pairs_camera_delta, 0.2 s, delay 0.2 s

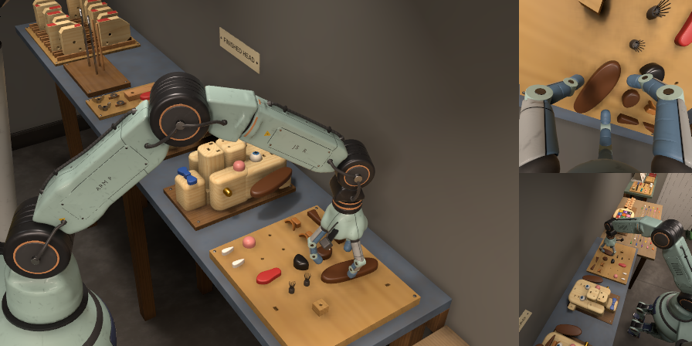R 173 185 1293, -2 80 60, -49 -53 70, 71, tips 0 -44 147, 38 22 146, -38 22 146. Base. Camera 957, 2 -80 -59

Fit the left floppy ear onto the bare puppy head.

position x=-1 y=+12 z=+9 grip=+1 thumb thumb_x=+0 thumb_y=-1 thumb_z=+0 index index_x=+0 index_y=+0 index_z=+0 middle middle_x=+0 middle_y=+0 middle_z=+0 | base forward=+0 left=+0 turn_left=+0.0
